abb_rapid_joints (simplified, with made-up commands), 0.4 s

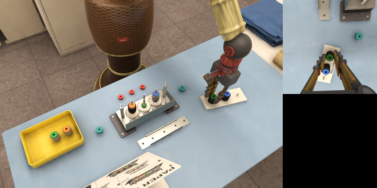R joints -31 40 28 68 0 42 -83, 623 349 50, 0 0 -100, -92 -40 0, 31. Torso joints 262. Base. Camera 1100 -4 817, -56 6 -82, 12 99 0
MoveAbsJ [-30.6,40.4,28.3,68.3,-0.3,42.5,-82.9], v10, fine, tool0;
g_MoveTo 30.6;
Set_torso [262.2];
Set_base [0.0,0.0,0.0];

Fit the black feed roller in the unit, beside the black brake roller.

MoveAbsJ [-30.6,40.4,28.2,68.3,-0.3,42.7,-82.9], v10, fine, tool0;
g_MoveTo 22.2;
